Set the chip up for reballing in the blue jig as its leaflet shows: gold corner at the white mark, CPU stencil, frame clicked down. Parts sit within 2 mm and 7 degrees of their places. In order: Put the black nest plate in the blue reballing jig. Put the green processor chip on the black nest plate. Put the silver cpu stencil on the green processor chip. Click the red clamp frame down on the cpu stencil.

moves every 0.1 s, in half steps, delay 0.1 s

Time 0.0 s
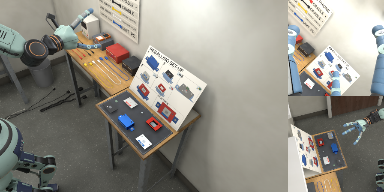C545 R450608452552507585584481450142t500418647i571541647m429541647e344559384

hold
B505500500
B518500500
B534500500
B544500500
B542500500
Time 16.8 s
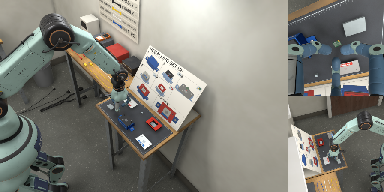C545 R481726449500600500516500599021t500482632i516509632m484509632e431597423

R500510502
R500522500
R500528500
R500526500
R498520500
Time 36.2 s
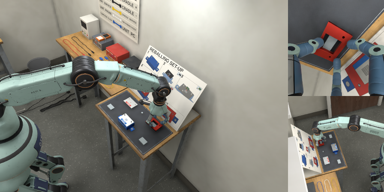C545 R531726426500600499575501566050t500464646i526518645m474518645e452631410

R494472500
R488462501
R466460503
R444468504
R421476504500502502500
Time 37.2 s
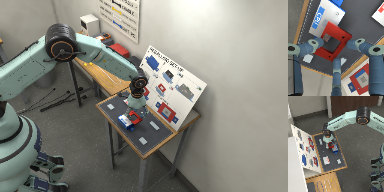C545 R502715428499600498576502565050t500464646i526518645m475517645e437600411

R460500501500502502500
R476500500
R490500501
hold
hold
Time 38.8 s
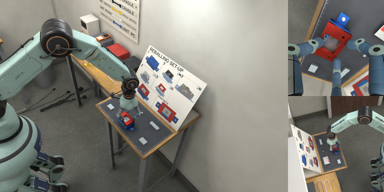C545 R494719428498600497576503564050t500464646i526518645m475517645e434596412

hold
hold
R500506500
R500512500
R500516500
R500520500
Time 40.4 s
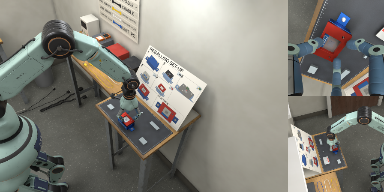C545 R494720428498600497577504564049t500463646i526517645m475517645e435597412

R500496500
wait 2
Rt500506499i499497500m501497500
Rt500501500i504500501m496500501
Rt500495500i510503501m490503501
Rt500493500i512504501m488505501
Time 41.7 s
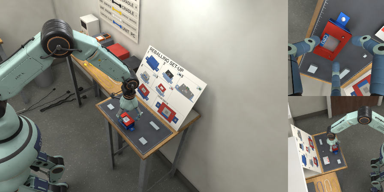C545 R494719428498600497576503564070t500457646i537521646m463521647e435597412

R500478500
R498464500504500500500
R494448498514500497500
R489436493529500490500i501500500
R475428488543500487500
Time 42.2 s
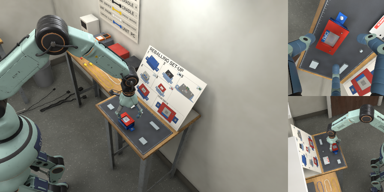C545 R494711428499600502577499564090t500447646i546527646m454526647e431591409

R459424481553500484500
R444428475558500483500
R434438473560500483500
R434450473556500482500
R440462475547500484500
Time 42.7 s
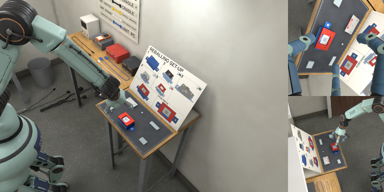C545 R482692425514587548573458554090t500447646i546527646m454526647e413574394

R449472482537500489500
R465482489525498494500
R482492495514498497500
R492498497
hold
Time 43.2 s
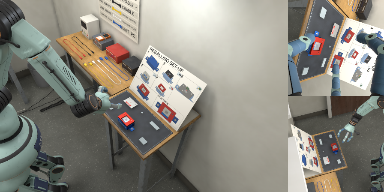C545 R470684421522567571568437538090t500447646i546527646m454526647e408571387

R500500500500500500500
hold
hold
hold
hold
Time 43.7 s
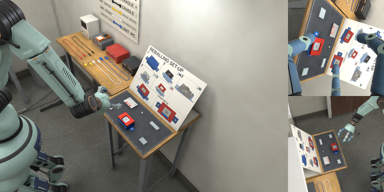C545 R470684421522567571568437538090t500447646i546527646m454526647e408571387

hold
hold
hold
hold
hold
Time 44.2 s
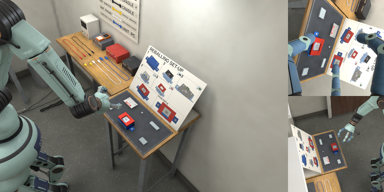C545 R470684421522567571568437538090t500447646i546527646m454526647e408571387

done
